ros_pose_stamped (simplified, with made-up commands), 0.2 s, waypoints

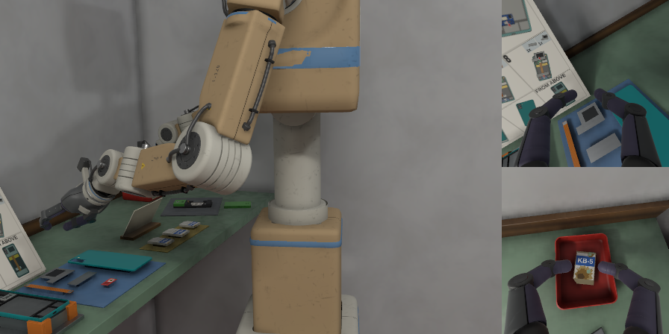R 532 -496 25, 54 -23 -81, -38 -92 0, 36, tips 0 -27 131, 0 26 132. L 479 133 109, 75 -35 -57, -57 -78 -26, 26, tips 0 22 146, 0 -21 146. Base. Camera -101 1196 456, 16 -97 -20, -99 -16 -3
right_pose: {position: {x: 0.5324, y: -0.4957, z: 0.0252}, orientation: {x: 0.933, y: -0.186, z: 0.303, w: 0.062}}
right_gripper: {position: 0.0359}
right_thumb: {thumb_x: 0.0000, thumb_y: -0.0270, thumb_z: 0.1305}
right_index: {index_x: 0.0000, index_y: 0.0255, index_z: 0.1316}
left_pose: {position: {x: 0.4791, y: 0.1335, z: 0.1088}, orientation: {x: 0.821, y: -0.330, z: 0.465, w: 0.028}}
left_gripper: {position: 0.0257}
left_thumb: {thumb_x: 0.0000, thumb_y: 0.0217, thumb_z: 0.1459}
left_index: {index_x: 0.0000, index_y: -0.0206, index_z: 0.1464}
base: {forward: 0.0000, left: 0.0000, turn_left: 0.000}

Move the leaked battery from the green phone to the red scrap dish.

right_pose: {position: {x: 0.5311, y: -0.4925, z: 0.0435}, orientation: {x: 0.937, y: -0.167, z: 0.299, w: 0.064}}
right_gripper: {position: 0.0354}
right_thumb: {thumb_x: 0.0000, thumb_y: -0.0260, thumb_z: 0.1305}
right_index: {index_x: 0.0000, index_y: 0.0257, index_z: 0.1315}
left_pose: {position: {x: 0.4790, y: 0.1336, z: 0.1088}, orientation: {x: 0.821, y: -0.330, z: 0.466, w: 0.028}}
left_gripper: {position: 0.0262}
left_index: {index_x: 0.0000, index_y: -0.0205, index_z: 0.1464}
base: {forward: 0.0000, left: 0.0001, turn_left: 0.000}
